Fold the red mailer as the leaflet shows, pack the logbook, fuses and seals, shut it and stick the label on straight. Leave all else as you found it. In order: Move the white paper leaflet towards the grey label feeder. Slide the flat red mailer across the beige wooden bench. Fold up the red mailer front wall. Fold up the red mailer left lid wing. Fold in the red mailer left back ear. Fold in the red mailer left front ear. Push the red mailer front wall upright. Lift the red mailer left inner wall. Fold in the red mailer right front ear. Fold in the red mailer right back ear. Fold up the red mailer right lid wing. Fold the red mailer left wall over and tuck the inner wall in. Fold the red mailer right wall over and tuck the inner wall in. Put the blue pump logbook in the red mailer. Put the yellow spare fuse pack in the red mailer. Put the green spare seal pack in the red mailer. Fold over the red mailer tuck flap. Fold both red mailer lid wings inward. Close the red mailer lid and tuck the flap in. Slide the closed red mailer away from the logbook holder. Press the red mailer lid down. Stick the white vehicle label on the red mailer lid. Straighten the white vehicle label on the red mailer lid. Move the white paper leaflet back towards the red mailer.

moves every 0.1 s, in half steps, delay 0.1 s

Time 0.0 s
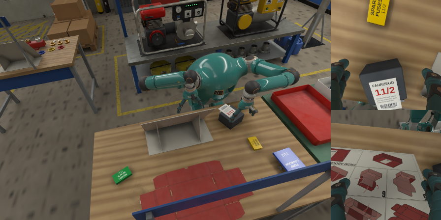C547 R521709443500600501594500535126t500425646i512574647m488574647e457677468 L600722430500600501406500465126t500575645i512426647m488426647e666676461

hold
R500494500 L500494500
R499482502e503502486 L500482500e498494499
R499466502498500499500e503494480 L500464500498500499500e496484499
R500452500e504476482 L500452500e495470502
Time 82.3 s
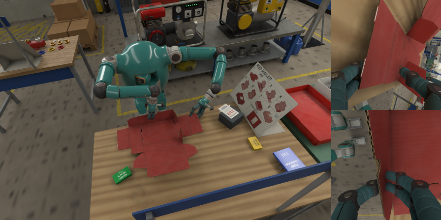C547 R456739455475597503521509403000t500491644i512506646m488505645e397666445 L530744456435562456449421465050t500534646i512467647m488467646e586684550

R500500500
hold
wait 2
R499500497
hold
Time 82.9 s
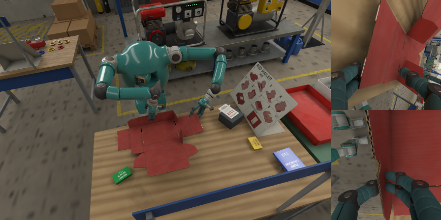C547 R456740454474597505521510403000t500491644i512506646m488505645e397667445 L530744456435562456449421465050t500534646i512467647m488467646e586684550

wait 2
R499504497
R501510492
R503514486
R504514484
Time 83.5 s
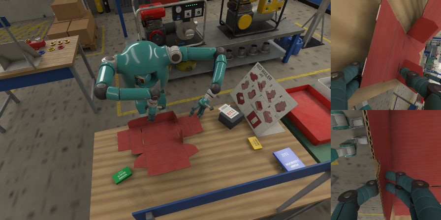C547 R456741453474597505521510403000t500491644i512506646m488505645e397667445 L530744456435562456449421465050t500534646i512467647m488467647e586684550

R502514488
R500514494
R501512498 Lm500501500
Rt500522488m500485493
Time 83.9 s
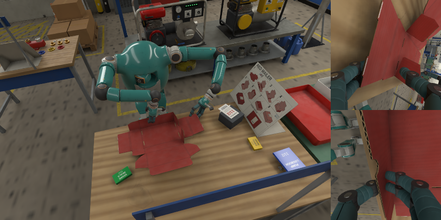C547 R456743451474597504521510403000t500490644i512506646m488505645e398669445 L530744456435562456449421465050t500534646i512467647m488466647e586684550

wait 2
R501512498
R500514494
R502518488 Lm500502500
R504518484
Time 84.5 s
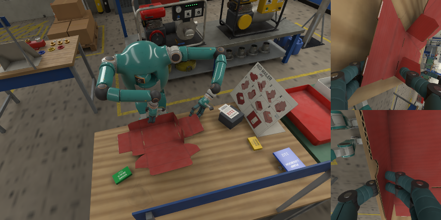C547 R456743450474597504521510403000t500490644i512505645m488505645e398669445 L530744456435562456449421465050t500534646i512467647m488466647e586684550

R504518482
R504520484
R502520488
hold
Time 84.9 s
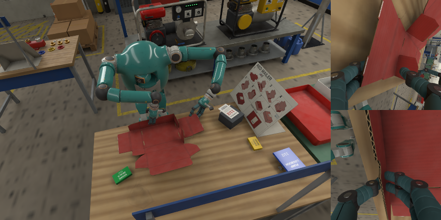C547 R457743448474596505521510403000t500490644i512504645m488504645e399670445 L530744456435562456449421465050t500534646i512467647m488467647e586684550

R500520494
hold
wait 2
Le499518504
Le498538512
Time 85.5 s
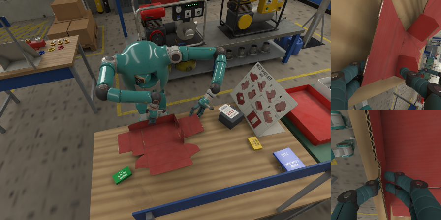C547 R457743448474596505521511403000t500490644i512504645m488504645e399670445 L530744456435562456449421465050t500534646i512467647m488467647e586684550

Le496552518
Le493552512
Le491556514
Le487562512
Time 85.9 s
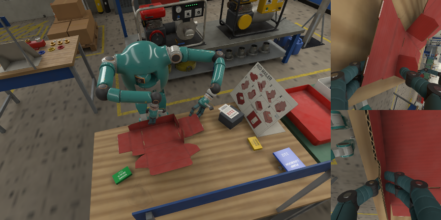C547 R457743448474596505521511403000t500490644i512504645m488504645e399670445 L530744456435562456449421465050t500534646i512467647m488467647e585694553

L500492494501500498500e488550504
L494462481504500495500e499502478
L485434471508500490500e510460457
L469422474510504485500
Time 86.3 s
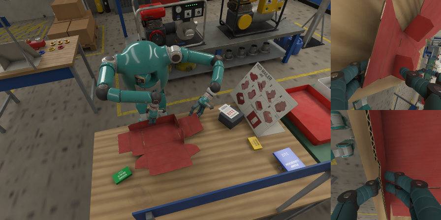C547 R457743447474596505521510403000t500490644i512504645m488504645e399670445 L529739454436564457447423464050t500534646i512467647m488467647e583702553

R499520497 L456426480511508483500m500502499
L447432481511510483500
L442440479511510483500m500503499
R499522497 L434448478511510483500
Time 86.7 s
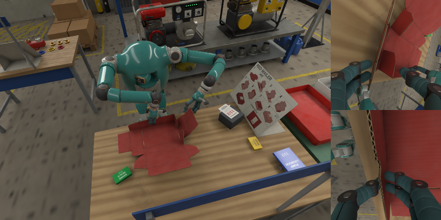C547 R457743447474596505521510403000t500490644i512504645m488504645e399670445 L520724450443575466436434462050t500534646i512467647m488466647e584692539

L428456476511510483500
L423466472508508484500
L421476471508506484500m500503500
L425488472507504486500
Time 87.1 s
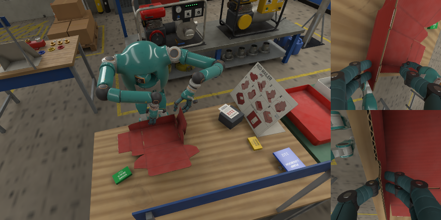C547 R457743447474596504521510403000t500490644i512504645m488504645e399670445 L504715446452584475425445462050t500534646i512467647m488467646e578690518

L431498472507502488500m500503500
L433506473506500489500
L443506477503500491500e450510439
L467504486e468512465
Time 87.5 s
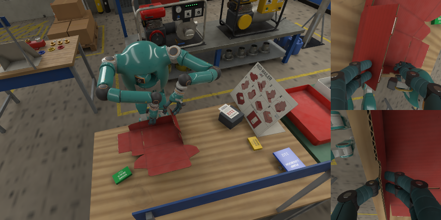C547 R457743447474596504521510403000t500490644i512504645m488504645e399670445 L489715441460589480420455460050t500534646i512467647m488466647e567689499

L501502498500498500500
L549500512499494504500
L583500522498490506500m500504500
L598504528498488506500m500502500
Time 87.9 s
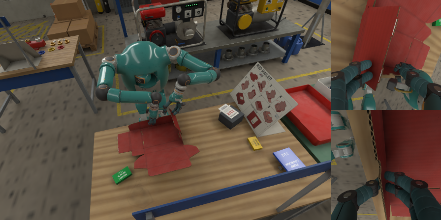C547 R457743447474597505521510403000t500490644i512504645m488504645e399670445 L493715442461589479421455458049t500534646i512467647m488469646e566691498

L598508528498488506500m500501500
L593516526498486506500m500499500
L583518522499482504500
L567506514500476500500m500498500
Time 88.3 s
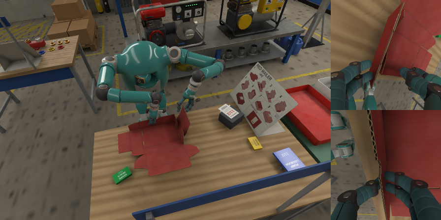C547 R457743447474597505521510403000t500490644i512504645m488504645e399670445 L514717448459587473428451451049t500534646i512467647m488469646e579689518

L549486505503472499500m500498500
L536466501504470495500
L520460497502482494500
L494474498495520496500
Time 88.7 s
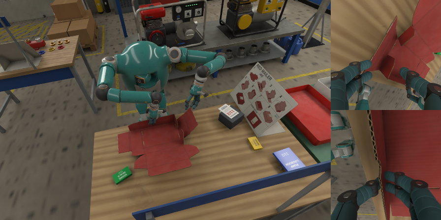C547 R457743447474597505521510403000t500490644i512504645m488504645e399670445 L524712450467588466438453437050t500534646i512467647m488468646e583683528

L471496498491558497500
L460508498490576498500
L458510497489578500500
L458510497487578501500
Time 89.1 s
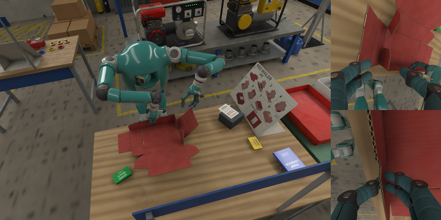C547 R457743447474597504521510403000t500490644i512504645m488504645e399670445 L517711450457587477418451471050t500534646i512467647m488467646e581685524

L456510499487580501500
L456510499487578500500
L456510497487578500500
L456510497487578500500
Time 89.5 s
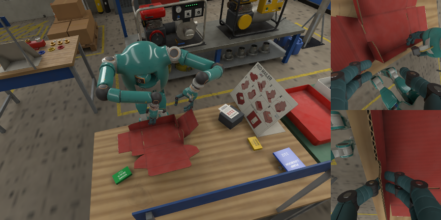C547 R457743447474597504521510403000t500490644i512504645m488504645e399670445 L508713451448585496417450525050t500534646i512467647m488467646e575692512

L456512497487580500500
L456512499487578500500e454498440
L452518497487576501500e460474447
L446532495487574501500e457480448
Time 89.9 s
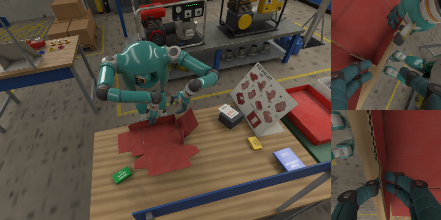C547 R457743447474597504521510403000t500490644i512504645m488504645e399670445 L498715451452586519447455571050t500534646i512467647m488467646e566695498

L443554494489564500500e456494452
L450578492494538500500e464514470
L462590488e477530487
L476590485
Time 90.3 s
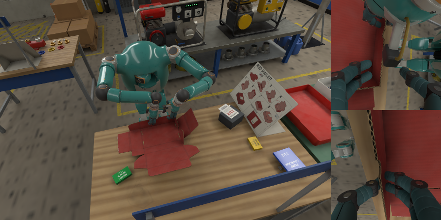C547 R457743447474597505521510403000t500490644i512504645m488504645e399670445 L487728450461587530478459589050t500534646i512467647m488467646e557693489

L485580484
L491562479
L495550479
L499526487
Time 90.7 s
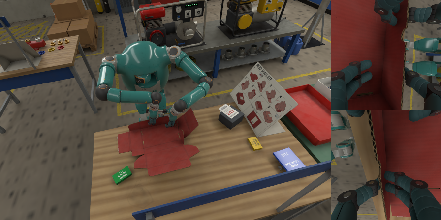C547 R457743447474597504521510403000t500490644i512504645m488504645e399670445 L484744447461587530477459588050t500534646i512467647m488467646e553701488

hold
hold
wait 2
L501502496
L500502494t500500499
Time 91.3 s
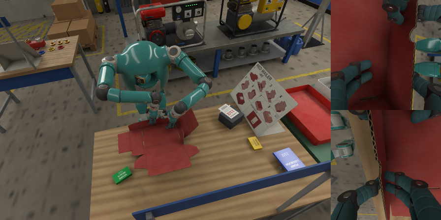C547 R457743447474597504521510403000t500490644i512504645m488504645e399670445 L483745446460587529477460589050t500534646i512467647m488467646e552702488

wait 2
L501500496
hold
L501502496
L501508496t500499500
L501514498
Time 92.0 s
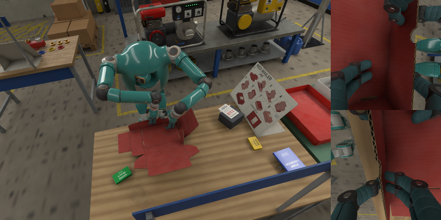C547 R457743447474597504521510403000t500490644i512504645m488504645e399670445 L483746446460587529477460589051t500535645i512467647m488467646e552702487

L501516498
L501516498
L501522498t500498501
L500526500m500497502
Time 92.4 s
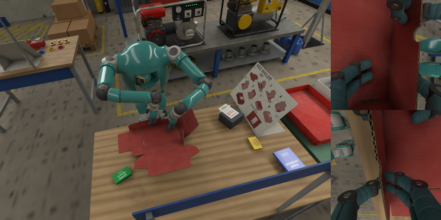C547 R457743447474597504521510403000t500490644i512504645m488504645e399670445 L483747446460587529477460589051t500535645i512467647m488469645e552703488

R498522499 L501528503
L500530504t500496500m500493504
Lt500495500m500492504
Lt500494499m500490504
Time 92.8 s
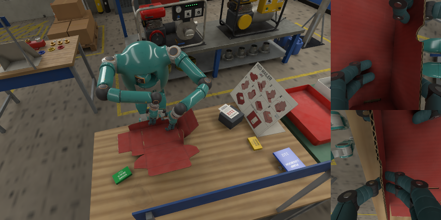C547 R458743447474597504521510403000t500491644i512504645m488505645e399670445 L484748445461588527477462590050t500537646i512467647m488473644e551703488

Lm500488505
Lt500493499m500487505
R497520501t500514494i500490496m500490496 L500530504m500486505
R497512501t500503499i500497499m500497499 L500532504t500493499m500484505
R497508501t500499500i500501500m500501500 L500536506m500483506
R499508502t500498500i500502500m500502500 Lt500492499m500481506
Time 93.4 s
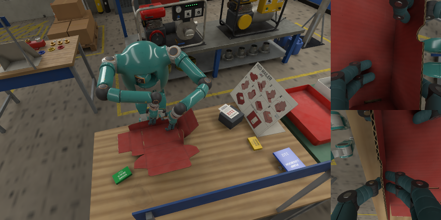C547 R458743447474597504521510403000t500490644i512506645m488506645e399670445 L484748445461588527477463590049t500536646i512467647m488473644e552703488

R500506500502500501500t500497500i500503500m500503500 Lm500479506
Rt500494500i500506500m500506500 Lt500491499m500477506
Rt500485501i500517500m500518500 L500536506m500476506
R499502497t500478501i500524501m500524501 Lt500490499m500475506
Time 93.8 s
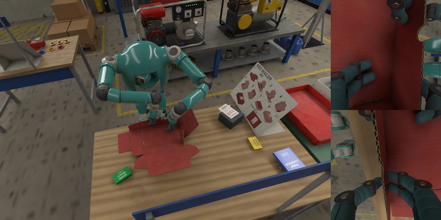C547 R457744447474596505521511403009t500485644i512511645m488511645e399670445 L484748445461588526477463590049t500536646i512467647m488474644e552703488

Rt500478501i500524501m500524501
Rt500487501 Lt500490499m500474506
Rt500494500 Lt500489499
R488480493501500498500 Lm500473505
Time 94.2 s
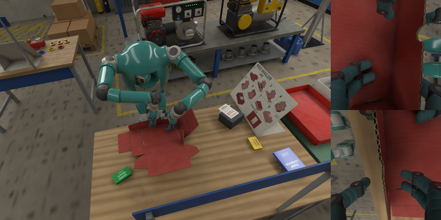C547 R457744447474596505521510403057t500462646i512536647m488536646e399670445 L484748445461588526477463590049t500536646i512467647m488473645e552703488

R462440488502500494500 Lm500472505
R436430478504500478500i500501500 Lt500489498
R414452468506502455500 Lm500471504
R402480464510502440500e290506542 Lt500489498m500470504
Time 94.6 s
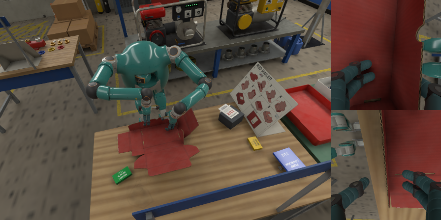C547 R448733445486599506522509403060t500461645i512537646m488538646e386665445 L484748445461589526477464590048t500535646i512467647m488473645e552703488

R399492461510502431500e290516572 Lt500489498
R399496461512500428500 Lm500469504
R398498460510500427500 Lt500489498m500468503
R402502460509502429500
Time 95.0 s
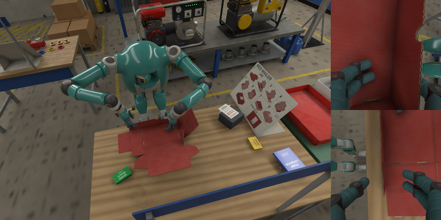C547 R428730438536592514524506403060t500461645i512538646m488538646e344668458 L484748445461589526477464590048t500535646i512467647m488473645e552702488

R416510462508502437500 Lt500489498m500467503
R441528470505500451500
R471552481502500471500 Lm500467503
R499564491502500488500
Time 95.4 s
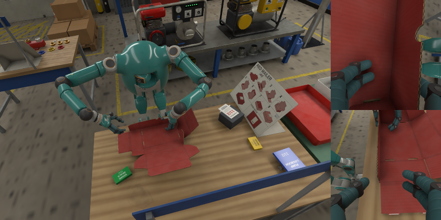C547 R412734431572568517522500403060t500461645i512538646m488538646e324675476 L483748445462589526477463590048t500534645i512467647m488472644e552703488

R522552498 Lm500466502
R535534498
R549518495e519510477
R558506483 Lm500466503
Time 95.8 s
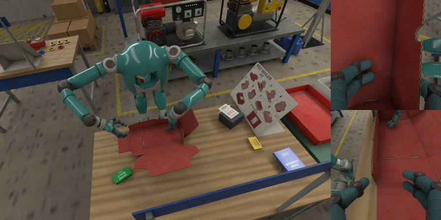C547 R418742431573566517523500403060t500461645i512538646m488538646e326680474 L483748445461589526477463590047t500533645i512467647m488472644e552703488

R559500460499498502500 Lm500466503
R561502444499494502500
R571502445499484504500
R580504461498474506500 Lt500491499
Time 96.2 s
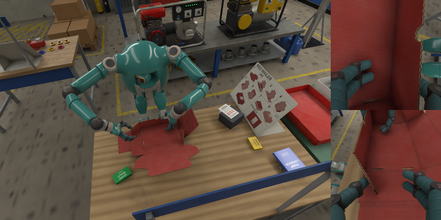C547 R430742423571567520526500404060t500460645i512538646m488538646e335684465 L483748445462588526477463590047t500533645i512467647m488471644e552703488

R585506482497470508500e594512441
R585508501497470508500e588504452
R581508523497470508500 Lm500465503
R570510541497470508500 L501538503t500492499
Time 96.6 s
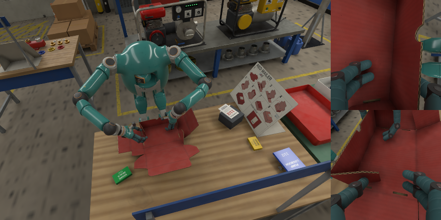C547 R448743422562571533547500412061t500460645i512538646m488538646e354687452 L483748445461588526477463590047t500533646i512467647m488471644e552703488

R552508549495472507500t500501500
R534508547496478505500
R516506527499488502500
R504504506
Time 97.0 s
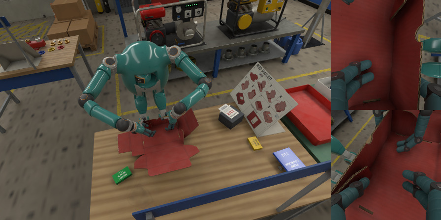C547 R457744433552574542563500423059t500462645i512538646m488538646e365688448 L483748445461588526477463590048t500533646i512467647m488471644e552703488

hold
R492502482503508499500
R468498448504522495500
R438496426505534493500t500499500e448496519
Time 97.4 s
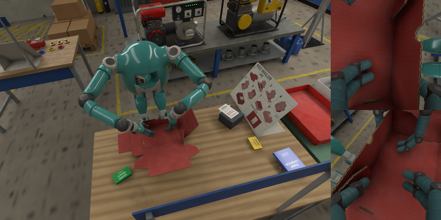C547 R456744431554574541560500420059t500462645i512538646m488538646e364688448 L483748445461588526477463590048t500533646i512467647m488471644e552703488

R412496433505540491500e422490533 Lt500493499
R415498458503534492500 Lt500493498
R452500480501518496500
hold
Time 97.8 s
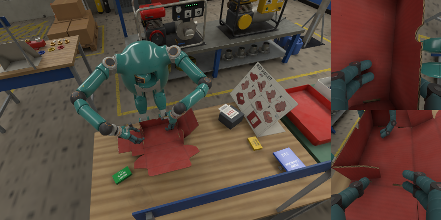C547 R440742419566570527538500408059t500461645i512538646m488538646e350687454 L483748445461588526477463590048t500533645i512467647m488471644e552703488

Lt500493499
hold
Lt500493499
Lm500464502
R501506492
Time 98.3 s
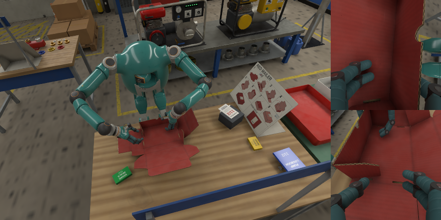C547 R440742419566570527538500407059t500461645i512538646m488538646e349687455 L483748445461588526477463590048t500534645i512467647m488472644e552703488

hold
R502504494
hold
hold
R465500481515524501500 Lt500494500
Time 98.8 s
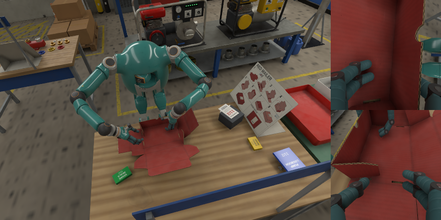C547 R440743419566570527538500407059t500461645i512538646m488538646e349687455 L483748445461588526477463590048t500534645i512467647m488471644e552703488

R428496465530546505500
R419492453540556506500
R437494447546556508500
R460504434541548509500e515494488
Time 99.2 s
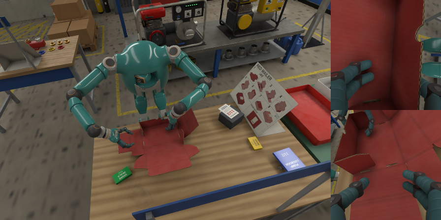C547 R427741411571567520506523403059t500461645i512538646m488538646e343686459 L483748445461588527477463590048t500534646i512467647m488471644e552703488

R482514421532536505500e544504474
R505524419518520502500 Lt500494499
R521528425
R536524449
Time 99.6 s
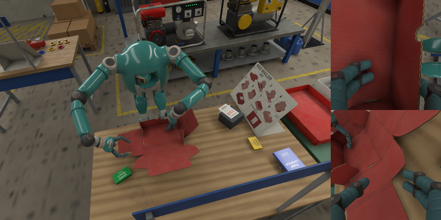C547 R425745394573566518484542410060t500461645i512538646m488538646e357689451 L483748445461588527477463590048t500534646i512467647m488471644e552703488

R543514475
R548508492
R548504503497500501500
R531496514492494499500 Lm500465503
